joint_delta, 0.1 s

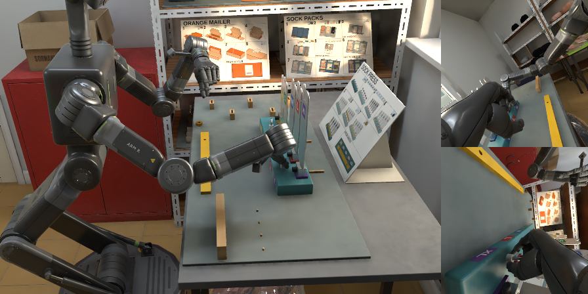R joints 58 25 -28 62 84 -85 -114, 620 -170 65, 52 27 -81, -45 90 1, 5, tips 15 33 125, 16 62 126, 7 45 62, -10 43 56, -22 41 51. L joints 39 21 -6 121 87 -90 -18, 394 73 228, 4 -51 -86, -22 83 -50, 18, tips 15 -23 124, 15 -70 125, 6 -43 74, -10 -40 66, -22 -39 60. Torso joints 254. Base. Camera 332 -1366 807, 7 87 -48, 99 -10 -4

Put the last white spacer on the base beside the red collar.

R500500500499500500500502t500499500i500502500m500500500r500500500l501499501 Lt500500500i500501500m500500500r500500500l500500500 B500500500
